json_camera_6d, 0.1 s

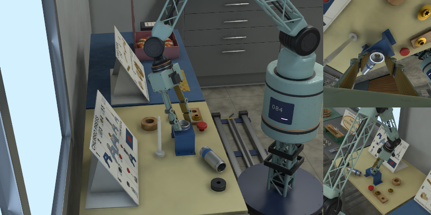R 87 58 1966, 34 91 24, 60 -41 69, 68. Base. Camera 1993, -2 -86 -50
{"arm": {"position": [0.087, 0.058, 1.966], "rotation": [-0.724, 0.088, 0.684, 0.600, -0.411, 0.687], "gripper": 0.068}, "base": [0.000, 0.000, 0.000]}

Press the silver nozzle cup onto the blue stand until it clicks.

{"arm": {"position": [0.087, 0.057, 1.966], "rotation": [-0.727, 0.080, 0.682, 0.600, -0.408, 0.688], "gripper": 0.068}, "base": [0.000, 0.000, 0.000]}
